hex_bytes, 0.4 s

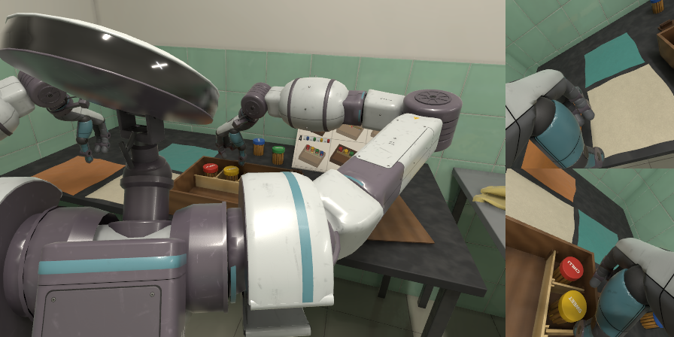R -60 432 990, 9 99 12, -76 -1 65, 40, tips 21 17 153, 22 99 154, 9 54 92. L -474 376 878, 0 100 0, -11 0 -99, 48, tips 21 -24 153, 30 -92 154, 6 -92 154. Base. Camera 1334, 1 43 90, 100 -3 0

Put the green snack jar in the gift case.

4E18157A0843835A3D91F8017A480180086680080080080080080080080080080098C800800800800800800800800800800800800
